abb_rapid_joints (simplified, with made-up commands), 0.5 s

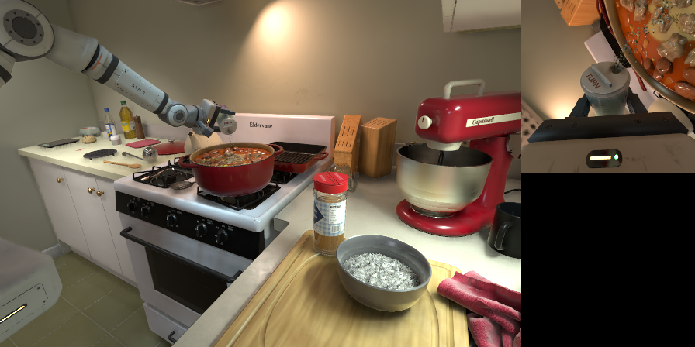R joints -81 43 84 15 -22 103, 219 817 258, 26 93 -27, -48 -12 -87, 58. Torso joints 591. Camera 747 -29 418, -41 84 -35, 91 42 -6
MoveAbsJ [-80.6,42.9,84.3,15.2,-22.4,103.1], v10, fine, tool0;
g_MoveTo 58.5;
Set_torso [590.5];

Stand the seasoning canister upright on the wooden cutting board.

MoveAbsJ [-80.2,41.8,83.8,13.3,-19.8,59.8], v30, fine, tool0;
g_MoveTo 55.7;
